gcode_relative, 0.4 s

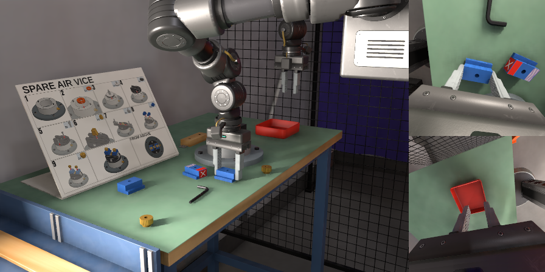R 438 -342 161, 0 0 -100, -99 12 0, 32. L 412 160 16, 1 0 -100, 100 -8 1, 55. Base. Camera -113 1111 427, 51 -81 -27, -85 -53 -2

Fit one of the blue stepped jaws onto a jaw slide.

T2 G91 G1 X-0.1 Y-5.1 Z78.8 A0.0 B0.0 C0.5 S40.8
